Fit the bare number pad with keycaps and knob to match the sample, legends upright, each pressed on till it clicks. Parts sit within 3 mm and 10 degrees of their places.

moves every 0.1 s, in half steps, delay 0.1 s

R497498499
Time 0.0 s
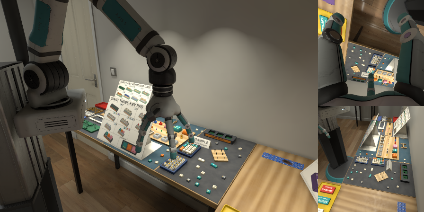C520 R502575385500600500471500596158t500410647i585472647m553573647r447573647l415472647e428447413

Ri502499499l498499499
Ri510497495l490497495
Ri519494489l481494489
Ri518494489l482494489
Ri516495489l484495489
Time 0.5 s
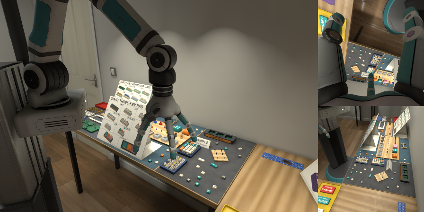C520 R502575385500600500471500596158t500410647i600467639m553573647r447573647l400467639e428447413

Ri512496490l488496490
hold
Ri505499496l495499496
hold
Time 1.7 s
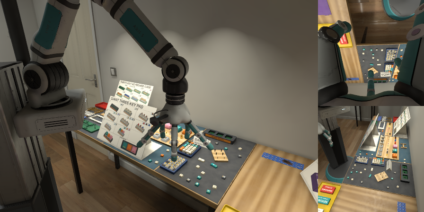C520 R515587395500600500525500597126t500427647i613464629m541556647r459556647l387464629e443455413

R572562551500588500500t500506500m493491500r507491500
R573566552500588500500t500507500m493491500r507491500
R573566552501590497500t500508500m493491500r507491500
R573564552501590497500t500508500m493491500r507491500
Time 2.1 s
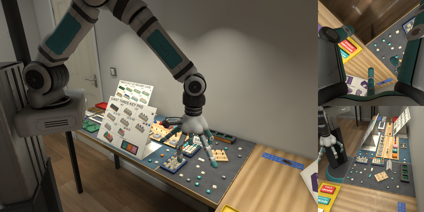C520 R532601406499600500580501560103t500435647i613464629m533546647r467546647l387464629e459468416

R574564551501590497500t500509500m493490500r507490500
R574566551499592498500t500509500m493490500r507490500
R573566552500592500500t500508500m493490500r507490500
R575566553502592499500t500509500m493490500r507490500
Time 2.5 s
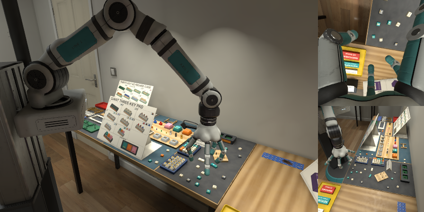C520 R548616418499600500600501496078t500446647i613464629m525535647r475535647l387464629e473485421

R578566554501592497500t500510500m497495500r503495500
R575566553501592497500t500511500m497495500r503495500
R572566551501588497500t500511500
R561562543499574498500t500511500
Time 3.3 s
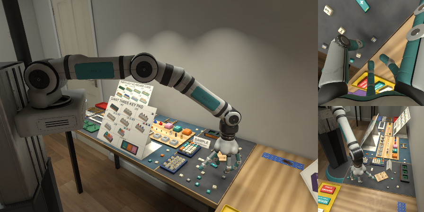C520 R572642435499600500551500414050t500465646i612463630m519526646r481526646l388463630e485527430

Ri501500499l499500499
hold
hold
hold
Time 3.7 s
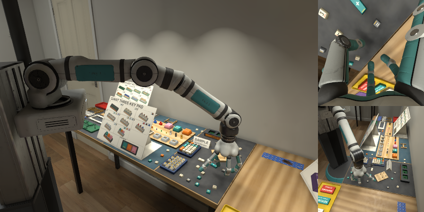C520 R573643435500600500551500414052t500465647i612464630m520527647r480527647l388464630e485528430

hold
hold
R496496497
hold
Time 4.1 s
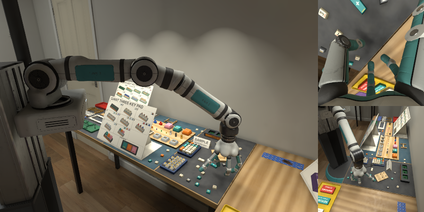C520 R573643435500600500551500414052t500466647i611464631m520527647r480527647l389464631e485527430

hold
hold
R494498497
R490498494
R480496483500496500500
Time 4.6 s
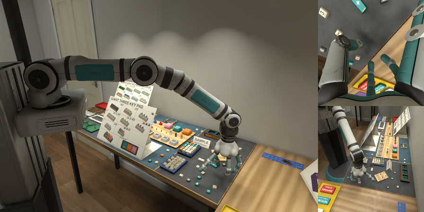C520 R572642435500600500551500414052t500466647i611464631m520527647r480527647l389464631e485526429

R469498471500492500500
R454498454500488500500
R439498444500484500500
R434498439500482500500
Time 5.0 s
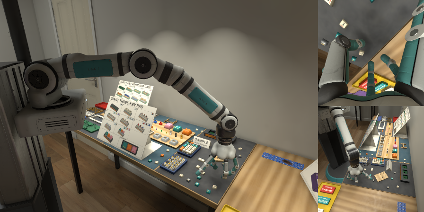C520 R564643427500600500557500418052t500466647i611464631m520527647r480527647l389464631e484514425

R435500441500482500500
R445502452500486500500
R462504466501490502500
R478506480501494502500
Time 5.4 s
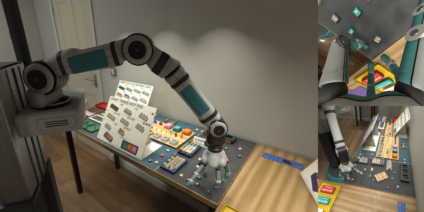C520 R552643416501600500566500425052t500466647i611464631m520527647r480527647l389464631e482506419

R488504490
hold
hold
hold
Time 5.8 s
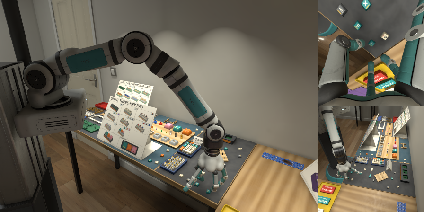C520 R550644414500600501568501427052t500466647i611464631m520527647r480527647l389464631e482506418

R496510502t500504500m498497500r502497500
R495520503498502501500t500505500m497496500r503496500
R496526502t500505500
R498528501499502498500t500508497i500500499m495494497r505494497l500500499
R496526500t500501500i501500498m500499500r500499500l499500498
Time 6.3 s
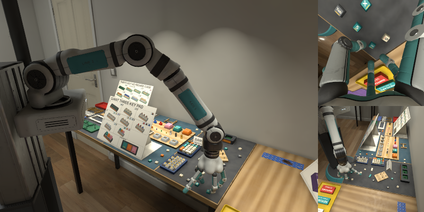C520 R550649414499600500567500426043t500471647i611464631m517524647r483524647l389464631e483510419

R497522499i503499497l497499497
R498518501i504499496l496499496
R498514501i504499496l496499496
R497512499i503499497m500501500r500501500l496499497
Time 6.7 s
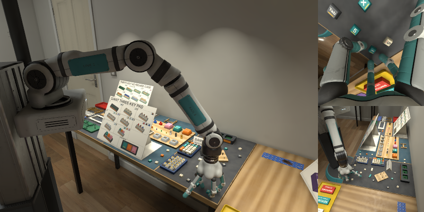C520 R550654414500600500567500425041t500471646i610464631m517523647r483523647l390464631e483514419

R499508498i504499496l498499498
Ri504499496l497499497
Rl499500499
hold
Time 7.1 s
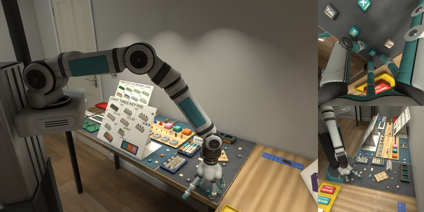C520 R550655414500600500567500426041t500471646i611464631m517523646r483523646l387464629e484515419

Ri502499498
R497502499500500500500t500501500m499500500r501500500
R497498499t500505500m497497500r503497500
R497494499t500508500m495494500r505494500
R499496498t500511500m494491500r506491500
R499498498t500511500m493490500r507490500
Rt500503500m499499500r501499500
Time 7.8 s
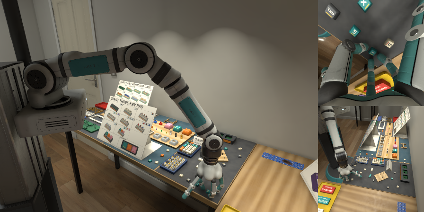C520 R550655414500600500567500426025t500480647i611464631m512517647r488517647l387464629e484514419

Rt500501499i500500499m499499499r501499499l502500501
Rt500501499m499499499r501499499l502500502
Ri500500499l502500502
R498498501t500502501i503499497m499498501r501498501l499500499
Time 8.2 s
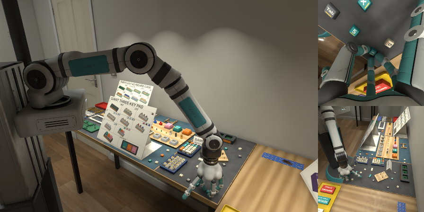C520 R549655414500600500567500426018t500484646i609465633m510514646r490514646l388464630e484514419

Rt500503501m498497501r502497501l499500499
Rt500501500m499499500r501498500
Rt500501499m499499499l498499498
Rt500502499i503499497m499498499r501499499l498499498
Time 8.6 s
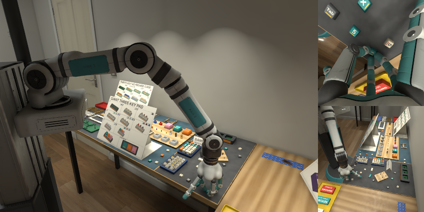C520 R550655414500600500567500426013t500486647i609465633m509512647r491512647l390464632e484514419

Ri502499498l499500499
R499496498
R499494498t500501500
R498492501
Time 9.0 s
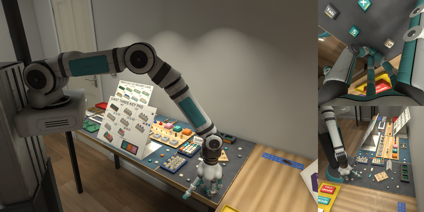C520 R550655414500600500567500426012t500487646i609465633m508512647r492511646l391465633e484514419

R498486501
R497476499
R497466499
R497460499
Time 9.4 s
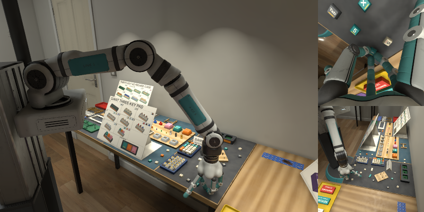C520 R549651414500600500567500426012t500486647i609464633m508512647r492511646l392465633e483510419

R498472501
hold
R497498499
hold
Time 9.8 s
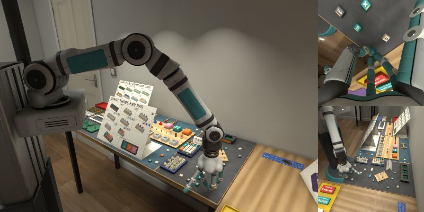C520 R550646414500600500567500426012t500486647i609464633m508512647r492511646l392465633e482507419

hold
R496490505
R492482511
R483480524500502500500
R472484542500504500500
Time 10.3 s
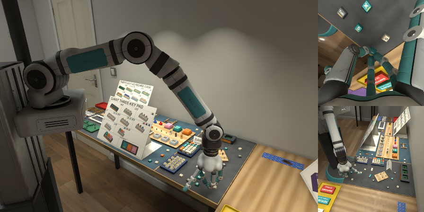C520 R548644416500600500567500425012t500486647i609464633m508512647r492511646l392465633e481504420

R457490568500506500500
R445494590500508500500
R437496603500510500500
R433496609502510499500
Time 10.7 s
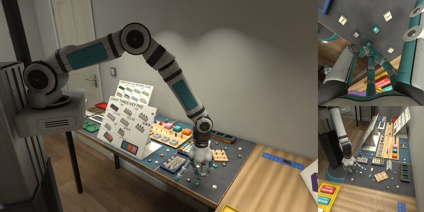C520 R539643432500600500563500422012t500486647i609464633m508512647r492511646l392465633e478496431

R430498611502510499500
R431498610501510502500
R435500604501510502500m499499499
R441500594501510502500
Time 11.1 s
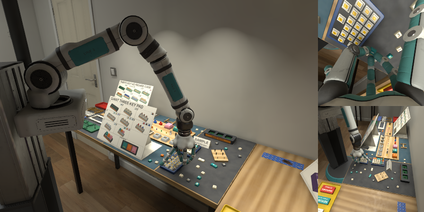C520 R524642457500600500556500417012t500486647i609464633m508512647r492511646l392465633e473491446

R452504572500508500500
R466504552502504499500
R481506528503502501500m500499500
R493506513
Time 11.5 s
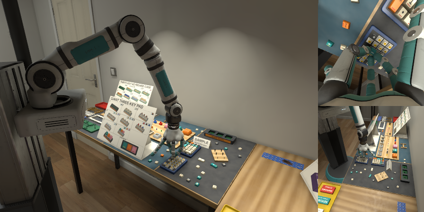C520 R515644472500600500552500415012t500486647i609464633m508512646r492511646l392465633e470491454

R497504504
R497502499
hold
hold
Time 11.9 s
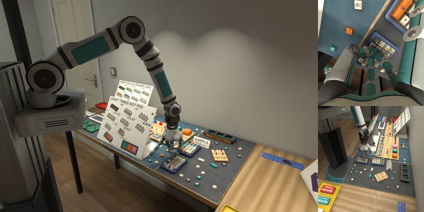C520 R514645473500600500552500415012t500486647i609464633m508512647r492511646l392465633e471492455

hold
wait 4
R501506497
R502514499
R499514498
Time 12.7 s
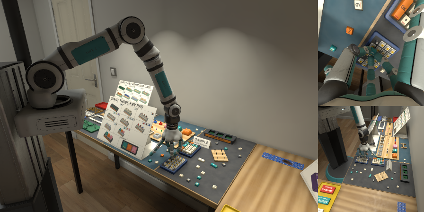C520 R514646473500600500552500415012t500486647i609464633m508512647r492511646l392465633e471493455

R499508498
R499506498
R499506498
Rm499498499
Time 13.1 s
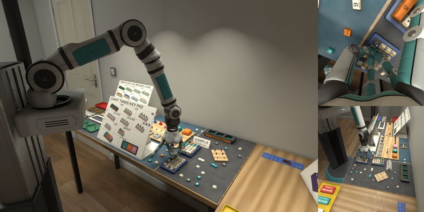C520 R514648473500600500552500415012t500486647i609464633m508512647r492511646l392465633e472495455

hold
hold
Ri501500499m500499500l499499499
Rt500501500i501500500m500501500l499500500
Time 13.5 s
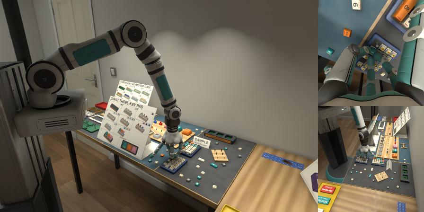C520 R514649473500600500552500415012t500486647i609464633m508512647r492511646l392465633e472495455

Rt500499500r500501500
Ri501500499m501501500r499501500
Rt500498500m501501500r499502500l501500501
Rt500498500m502502500r498502500l500499500
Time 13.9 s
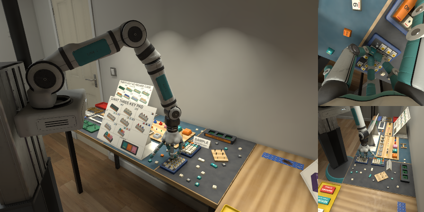C520 R514649473500600500552500415014t500485647i609465633m509513647r492512646l392465633e472495455

Rt500495500m503504500r497504500
Rt500494500i502499498m504505500r496505500l498499498
Ri503499497l497499497
Rt500497500i503499497r498503501l496499496
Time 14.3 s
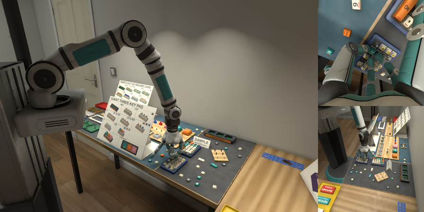C520 R514649473500600500552500415023t500480647i610464632m511516646r489516646l392465634e472495455

hold
hold
R499492498i501500499
R499482498
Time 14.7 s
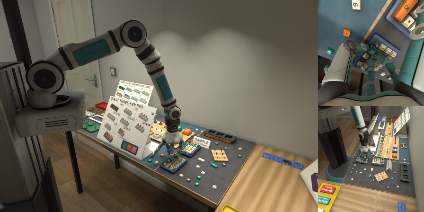C520 R514648473500600500552500415028t500478647i612464630m513518647r487518647l392465634e472494455

R498480496
R498488496
Rm500499500
hold
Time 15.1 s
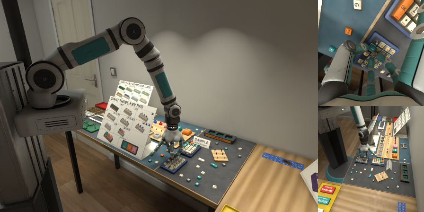C520 R515646473500600500552500415028t500478647i613464629m513518647r487518647l392465634e471492455

hold
R498492496499504498500t500497500m502503500r498502500
R497486495499510498500t500493500m504506500r496505500
R497486490500522500500t500490500m506508500r494508500
R499490485500536500500t500490500m506508500r494508500
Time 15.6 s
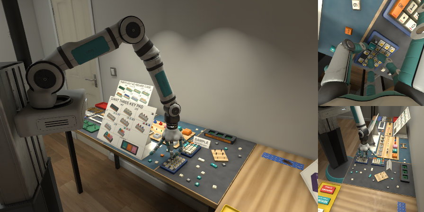C520 R514644472500600500544500410038t500472647i613464629m516522647r484522647l392465634e470491454

R499492480495552498500
R497494477489562497500
R496498479486560498500
R498500483484552499500
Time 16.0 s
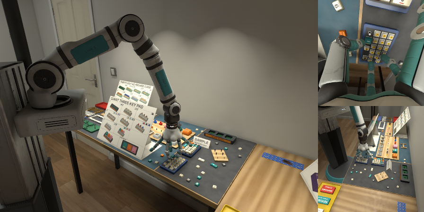C520 R514643468500600493504493400052t500466647i613464629m520527647r480527647l392465634e470490454

R500500487482538500500
R500500491482520500500
R497504495487508500500
R497508499494504501500
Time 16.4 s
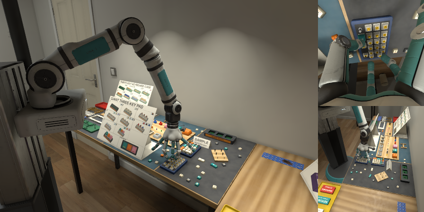C520 R514644466498598481485481403052t500466647i613464629m520527647r480527647l392465634e470493457

R497512499
R499514498
R499516498
R497514504
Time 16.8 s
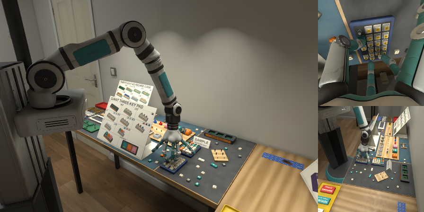C520 R514647466497598480484480403051t500468646i613464629m520527647r480527647l392465634e471496458

R496518505
R495522503
R494524501t500492504
R492528497t500488505
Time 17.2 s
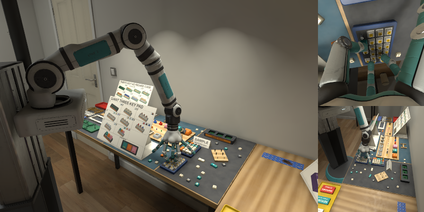C520 R514649468498598482484481403045t500476642i613464629m520527647r480527647l392465634e472498459

R491530496t500484507
R490534494t500480509
R489536492t500476511
Rt500472512
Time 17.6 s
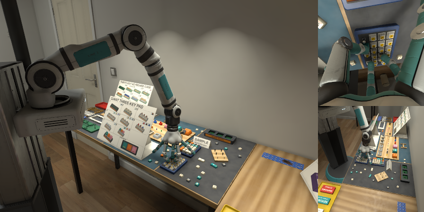C520 R515650469499598483484483403042t500481638i613464629m520527647r480527647l392465634e472499459

R488524486t500468513
R490510485t500464514
R493500481t500462513
R494492480t500463511
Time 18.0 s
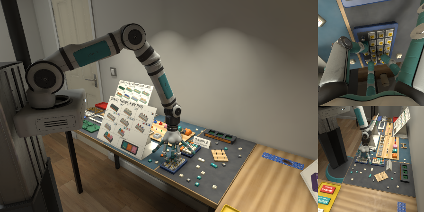C520 R514648467498598482484482403048t500472644i613464629m520527647r480527647l392465634e471497458

R496484484t500467507
R499474494t500472504
R493468499t500483501
R484464499t500513498
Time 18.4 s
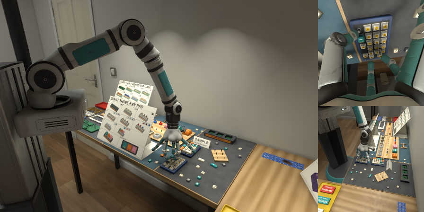C520 R514643466497598481484481403069t500441651i613464629m520527647r480527647l392465634e470492457

R482470496t500523496
Rt500522496
Rt500513497
hold
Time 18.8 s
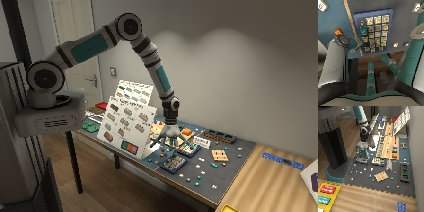C520 R512639465497598480485480403053t500464647i613464629m520527647r480527647l392465634e468489457

R499498498
R499498498500498500500t500497500m502503500r498503500
R501498497500494500500t500493500m504506500r496506500
R505498497504484500500
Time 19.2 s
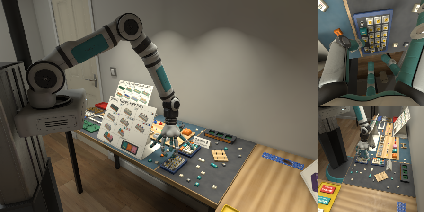C520 R512639465497598480487480403057t500463647i613464629m522530647r479529647l392465634e468489457

R513500495511472499500
R520500494515458499500
R526500493516444501500
R530500493515436503500
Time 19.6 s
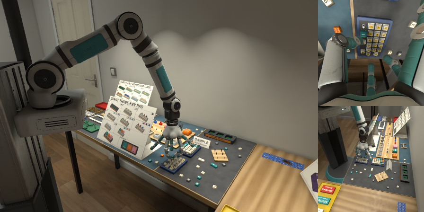C520 R516639465502599490517489402066t500459647i613464629m524533647r476533647l392465634e469488453

R531500495513434504500
R533500494512434505500
R533500494510432506500
R537502494505420504500
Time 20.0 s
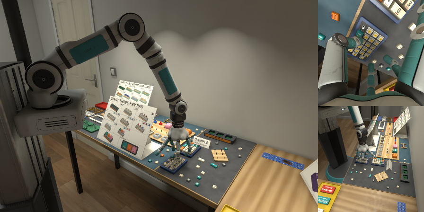C520 R524640465500600499562499422066t500459647i613464629m524533647r476533647l392465634e472490449

R545502495503408501500
R546502494500404500500
R546502494500402500500
R546500494500402500500
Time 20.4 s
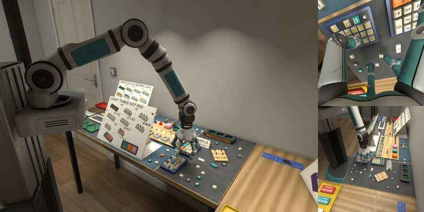C520 R534641464500600500598500482066t500459647i613464629m524533647r476533647l392465634e475496447

R546500494502402499500
R546502494502402499500
R547502496500402500500
R547502496499402498500
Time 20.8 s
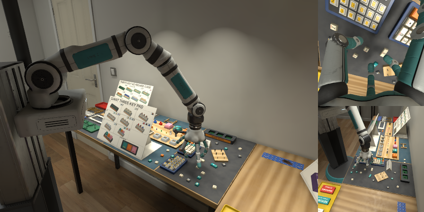C520 R544641463499600500585501553066t500459647i613464629m524533647r476533647l392465634e478503446

R546502494499402498500
R546500494500402500500
R546500494500402500500
R546500494502404499500
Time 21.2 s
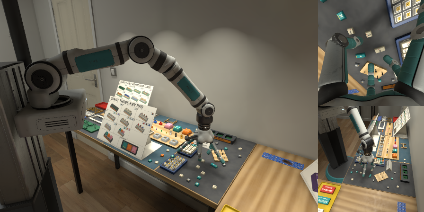C520 R555642462500600500527501596066t500459647i613464629m524533647r476533647l392465634e481511444

R545502495502404499500
R543504496500408500500
R538508496499416498500
R529512496501434497500
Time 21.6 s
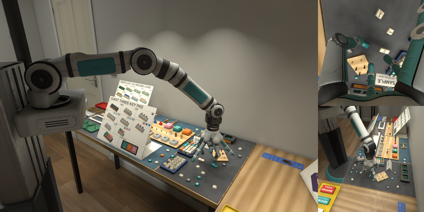C520 R565643462500600500460500592066t500459647i613464629m524533647r476533647l392465634e483522443

R521516496502454499500
R512520496500474500500
R505520497499486498500
R502512499
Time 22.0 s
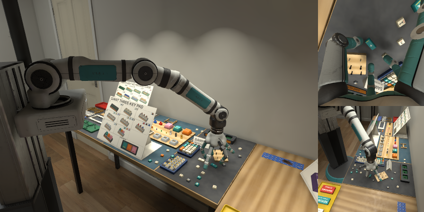C520 R568648461500600500439500579066t500459647i613464629m524533647r476533647l392465634e483531443

hold
hold
R496498497
hold
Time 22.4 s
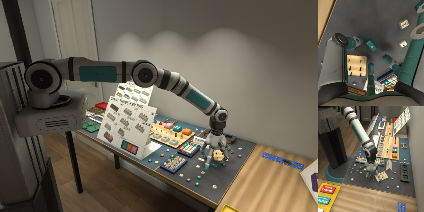C520 R569648461500600500438501579066t500459647i613464629m524533647r476533647l392465634e483532443

R496500497t500503500m499498500r501498500l495499495
R496510493t500506500m497496500r503495500
R496522488501500502500t500509500m495493500r505493500
R497526490t500511500m494491500r507491500
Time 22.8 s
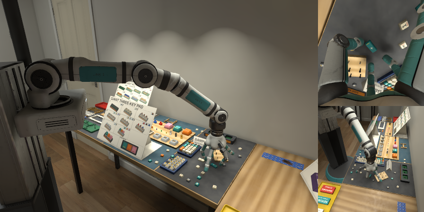C520 R568651460500600500438500579057t500464647i613464629m522530647r478530647l392465633e483534442

R498522496t500512500m493490500r507490500
R497516499t500512500m493490500r507490500
R497508499t500506500m495494500r503495500
R499502498t500505499m497495499r504495499
